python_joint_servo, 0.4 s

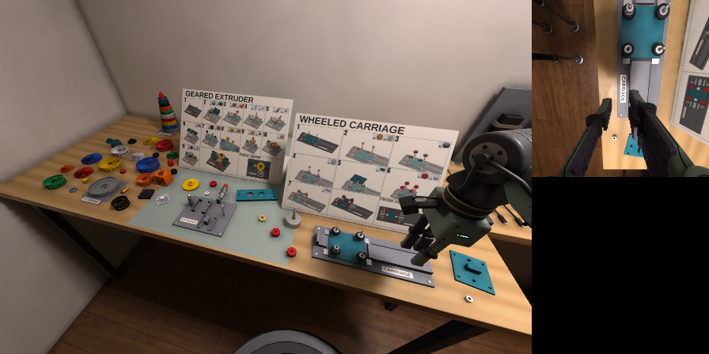R joints 100 103 -71 120 -69 99 -65, 536 -234 118, 1 1 -100, 100 -2 1, 25. Torso joints 603. Base. Camera 238 21 521, 73 18 -65, 24 -97 0
arm.servo_j([1.744, 1.791, -1.238, 2.093, -1.202, 1.730, -1.132])
arm.gripper.move(0.025)
torso.move(0.603)
base.move(0.000, 0.000, 0.000)

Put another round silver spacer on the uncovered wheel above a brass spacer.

arm.servo_j([1.843, 1.786, -1.335, 1.886, -1.287, 1.719, -1.459])
